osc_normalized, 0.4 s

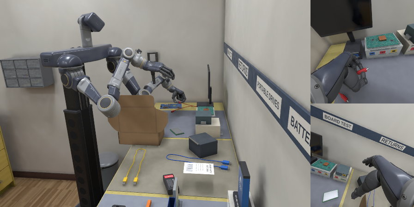R 506 35 372, 24 38 -89, 94 13 31, 96, tips 15 -12 123, 21 106 124, 4 106 125, -13 107 122, -28 104 102. L 456 430 99, 22 -34 -92, -83 -55 0, 2, tips 18 -33 106, 18 -56 109, 6 -45 63, -10 -43 56, -22 -42 51. Base. Camera 1058 -1208 656, -42 86 -30, 90 42 -6

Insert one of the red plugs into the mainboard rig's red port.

[0.000, -0.002, 0.000, 0.000, 0.000, 0.000, -1.00, 0.000, 0.000, 0.000, 0.000, 0.000, 0.000, 0.000, 0.000, 0.000, 0.000, 0.000, 0.000, 0.000, 0.000, 0.000, 0.064, -0.117, 0.023, 0.017, 0.008, 0.438, 1.00, 0.000, 0.000, 0.000, 0.000, 0.000, 0.000, 0.000, 0.000, 0.000, 0.000, 0.000, 0.000, 0.000, 0.000, 0.000, 0.000, 0.000, 0.000]
